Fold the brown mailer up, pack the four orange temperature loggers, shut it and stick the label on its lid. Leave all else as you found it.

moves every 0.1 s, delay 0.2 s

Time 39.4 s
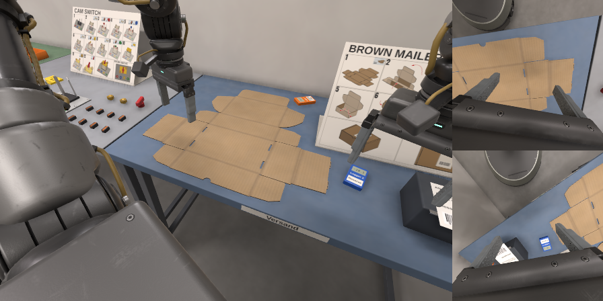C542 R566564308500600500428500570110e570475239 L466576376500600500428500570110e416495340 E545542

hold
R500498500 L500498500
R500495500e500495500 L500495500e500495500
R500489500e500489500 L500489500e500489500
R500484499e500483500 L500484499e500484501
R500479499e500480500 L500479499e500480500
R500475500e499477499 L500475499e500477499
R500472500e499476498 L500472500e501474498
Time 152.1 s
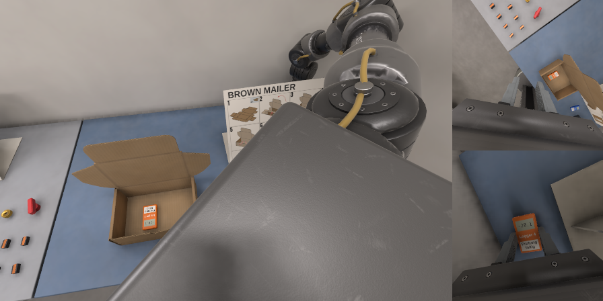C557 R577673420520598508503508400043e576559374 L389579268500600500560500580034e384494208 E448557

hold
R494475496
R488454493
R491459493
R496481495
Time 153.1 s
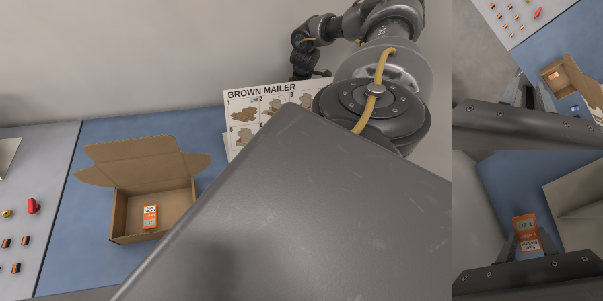C557 R574660417520598508503508400043e584553370 L389579268500600500560500580034e384494208 E448557

R501498499
hold
hold
R500500500
hold
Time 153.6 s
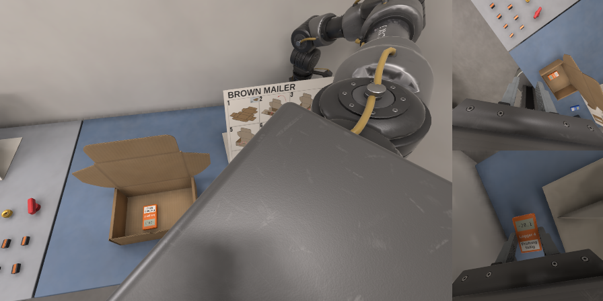C557 R574659417520598508503508400043e584553370 L389579269500600500560500580034e384494208 E448557

hold
R476489492
R452481485
R436482482
R433489482
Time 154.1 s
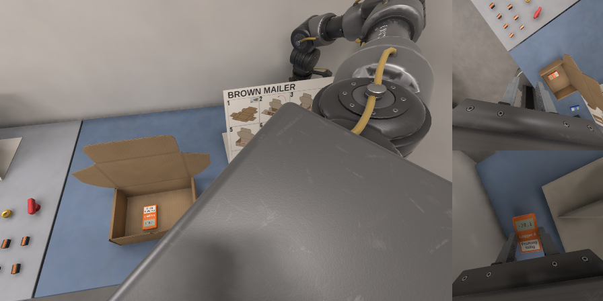C557 R568657415519598509503508400043e583552370 L388579268500600500560500580034e384494208 E448557

R431494483e462498519
R433496484e456499519
R433494486
R433493486
R432491487
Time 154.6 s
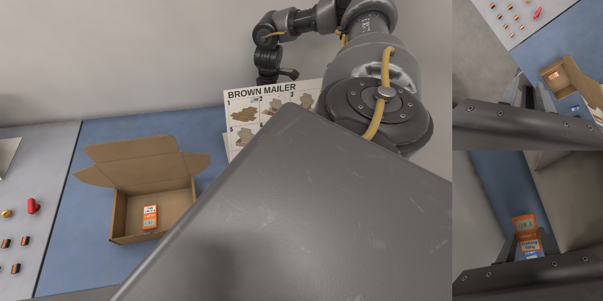C557 R535652406520598509503508400043e565552378 L389579268500600500560500580034e384493208 E448557

R433490487499500500500e444493510
R433487486497498501500e441487508
R435484484494496502500e445483504 Le500501501
R440481473488490504500e455483501
R448478461483484505500e465480499
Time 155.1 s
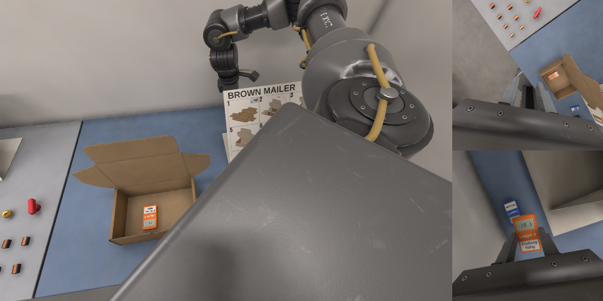C557 R501647399519598506505505400043e536548383 L389579268500600500560500580034e384494208 E448557

R460477448482481504500e474481498
R472476440484480502500e479484497
R484475436487480500500e482481496
R492473435489479498500e483478496
R499470437490479496500e478475493
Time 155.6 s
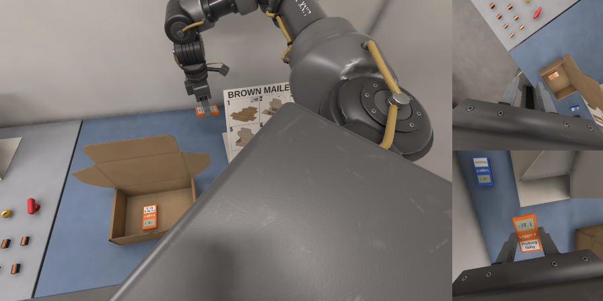C557 R480636375516598485533481408043e522539381 L389579268500600500560500580034e384494208 E448557

R503466439491479495500e475469490
R507462442493479494500e476468489
R511458445495479494500e476462485
R514455448496479494500e476458481
R516455449496479494500e475460478
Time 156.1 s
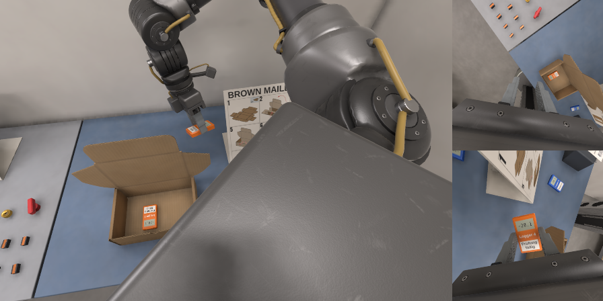C557 R481621347528594480559467426043e513527377 L389579268500600500560500580034e384494208 E448557

R512463446497479495500e468470475
R505476442498478496500e457479472
R494500443499478498500e441497468
R483522447499479500500e430515463
R474541455499479503500e429530460
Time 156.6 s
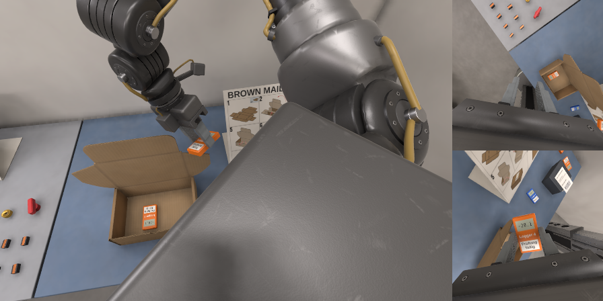C557 R487602318543590492580458457043e491509362 L389579268500600500560500580034e384494208 E448557

R470550465500479507500e437537459
R468555473501478511500e447541460
R467558478502478515500e455542460
R463560488504477521500
R461560499505477525500
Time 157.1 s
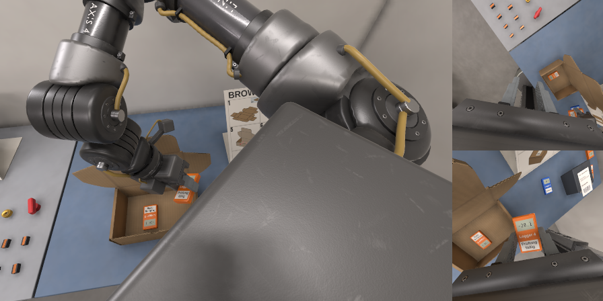C557 R476621299537593506592464486043e465523344 L389579268500600500560500580034e385494208 E448557

R464561508505481523500
R471563513504487518500
R483566513503493510500
R493564509
R498548504
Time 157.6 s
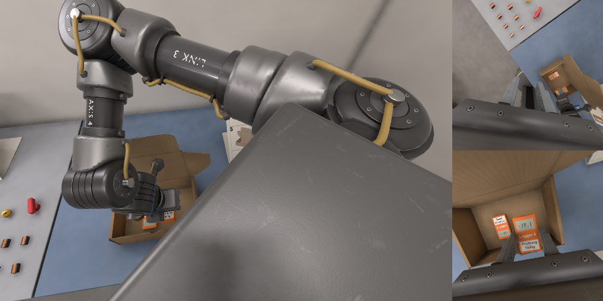C557 R457655299498598520598498518043e454554333 L389579269500600500560500580034e384493208 E448557

R500527502
R500511501500500501500
hold
hold
hold
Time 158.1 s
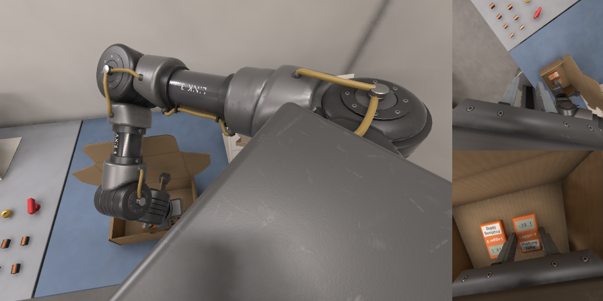C557 R456672300496598520598500520044e456566333 L389579269500600500560500580034e384494208 E448557

R500502501500500500512
hold
hold
hold
R501495500500503500500
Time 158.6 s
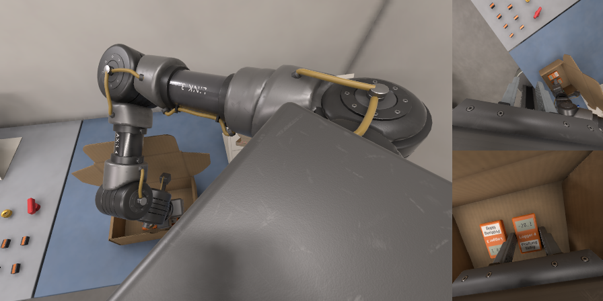C557 R456672300495598520598501520055e456566334 L389579268500600500560500580034e384494208 E448557

R501474500499513501500
R501451499498525503500
R502439497493534503500
R506441492488537503500
R519462483486533502500e517473525
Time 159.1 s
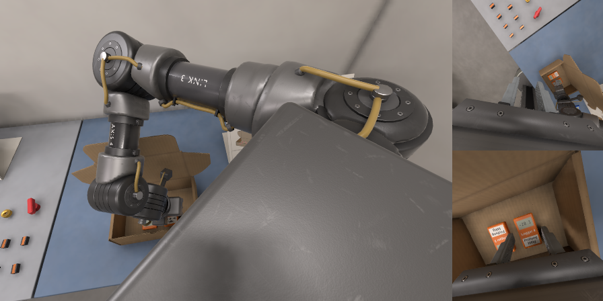C557 R457659300497598519600503497055e457554338 L389579268500600500560500580034e384493208 E448557

R530484475487525501500
R525497480491515500500
hold
R501500498
hold
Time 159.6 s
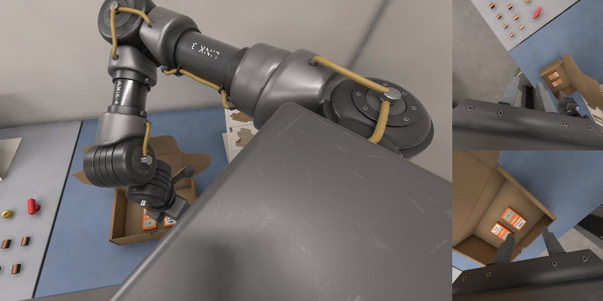C557 R465647292499600501589501455055e462549345 L389579268500600500560500580034e384494208 E448557

hold
hold
hold
hold
hold
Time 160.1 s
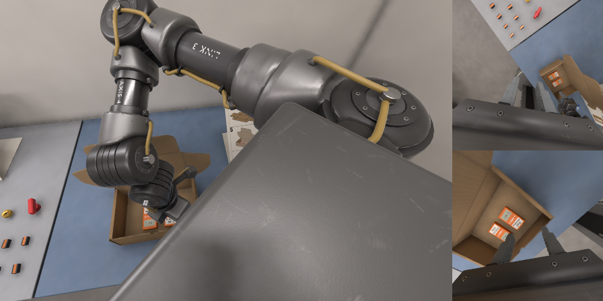C557 R466647292500600500589500454055e462550345 L389579268500600500560500580034e384494208 E448557

R500500501 B500500498
B500500493
B500500485
B500500476
L501500502 B500500467
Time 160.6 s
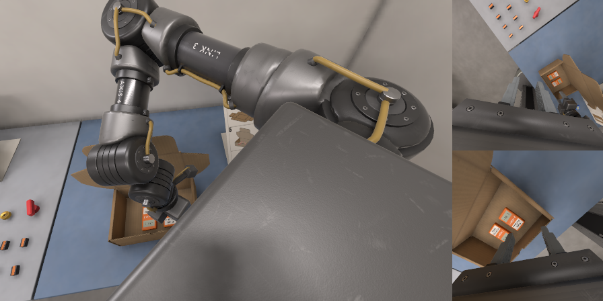C557 R466647292500600500589500454055e462550346 L389579269500600500560500580034e384494208 E448557

B500500459
B500500452
B500500446
R501500500 B500500440
B500500435
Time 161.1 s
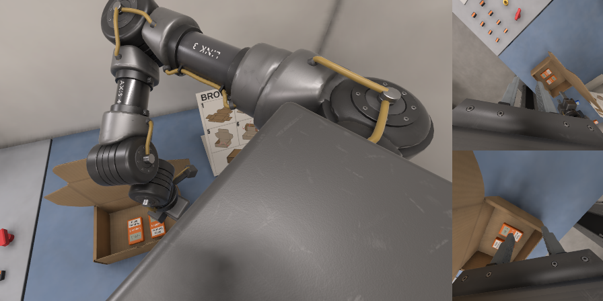C557 R466647292500600500589500454055e463549346 L389579269500600500560500580034e384494208 E448557

L501499501 B500500430
B500500426
B500500421
B500500419
R501500500 L501500500 B500500418
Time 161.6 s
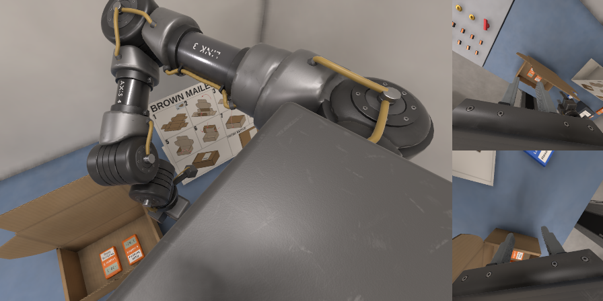C557 R466647292500600500589500454055e463550346 L389579269500600500560500580034e384494209 E448557

B500500417
B500500416
B500500418
B500500419
B500500421
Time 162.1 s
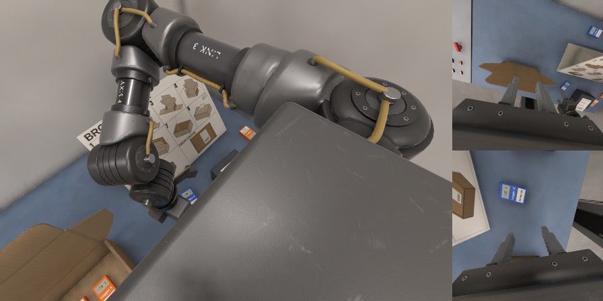C557 R466647292500600500589500454055e463550346 L389579269500600500560500580034e384494208 E448557

B500500424
B500500428
B500500434
B500500440
B500500446
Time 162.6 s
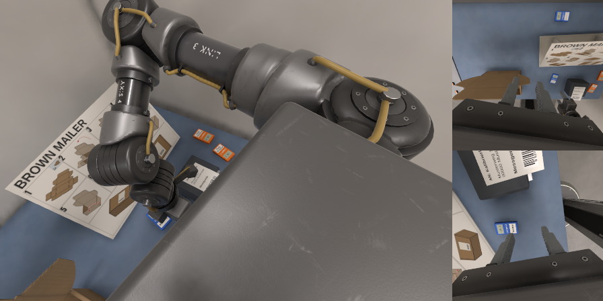C557 R466647292500600500589500454055e462550346 L389579269500600500560500580034e384494208 E448557

B500500452
B500500459
L500500499 B500500467
L500500498 B500500475
B500500483
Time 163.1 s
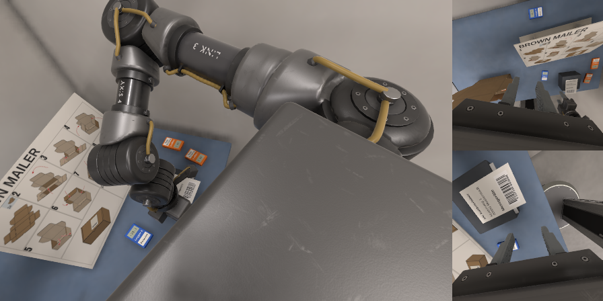C557 R466647292500600500589500454055e462550346 L389579269500600500560500580034e384494208 E448557

R499500499 B500500491
B496500498
B486500500
L501499498 B473500501
R503498497 B460500501
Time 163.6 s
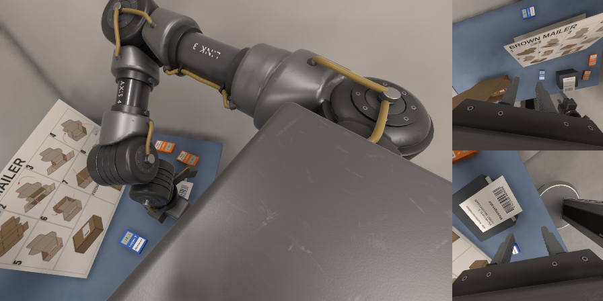C557 R466647292500600500589500454055e464550345 L389580268500600500560500580034e385494207 E448557

B450500501
B443500500
B438500500
B437500500
B440500500
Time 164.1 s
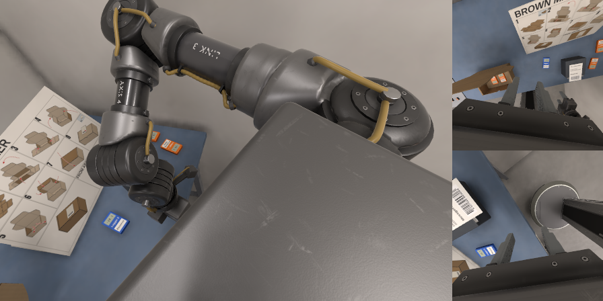C557 R466647292500600500589500454055e462550346 L389579268500600500560500580034e384494208 E448557

B445500500
B453500500
B463500500
B476500500
B490500501
